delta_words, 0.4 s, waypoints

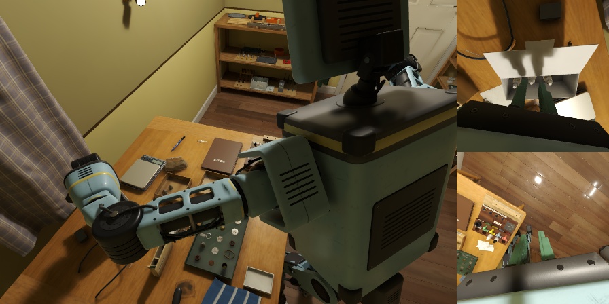R 398 509 890, 0 100 0, 89 0 45, 23. L -410 729 435, 0 100 -1, -47 0 88, 23. Base. Camera 843, 0 72 69, 100 0 0

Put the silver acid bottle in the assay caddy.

R right 0 L right 13 down 18 away 8 tipaway 0 B500500500
